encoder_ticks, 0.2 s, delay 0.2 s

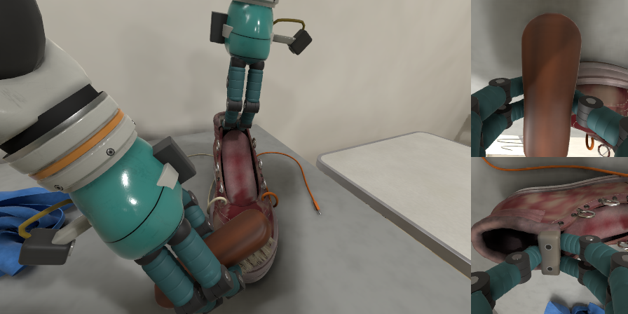R joints 83 46 -63 96 80 -84 -111, 508 -82 949, 15 12 -98, -99 6 -14, 12, tips 0 -14 145, 12 15 146, -12 15 146. L joints 96 45 -102 122 67 -37 -66, 331 -26 863, 4 -46 -89, 99 12 -1, 27, tips 0 22 144, 12 -22 146, -12 -22 145. Torso joints 480. Base. Head -12 30. Camera 196 -19 1059, 85 -18 -50, -21 -98 0
2989,2569,1327,3138,2955,1091,781,12,0,-14,145,12,15,146,-12,15,146,3142,2557,889,3441,2816,1624,1294,27,0,22,144,12,-22,146,-12,-22,145,480,0,0,2048,1912,2391

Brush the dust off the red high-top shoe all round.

2988,2570,1326,3140,2953,1092,782,0,0,17,127,12,-10,134,-12,-10,134,3156,2531,902,3424,2836,1615,1298,12,0,-8,130,12,4,135,-12,3,135,480,0,0,2048,1912,2391
